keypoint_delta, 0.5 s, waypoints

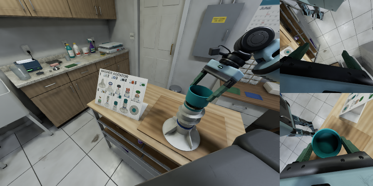R 259 233 320, -48 87 -9, -20 -1 98, 91. L -332 139 16, 0 100 0, -96 0 -30, 110. Base. Head -17 37. Camera 563, 0 60 80, 100 0 0

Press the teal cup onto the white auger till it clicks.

R496512499497499511503500492 L501500500499499500499501499 B500500500
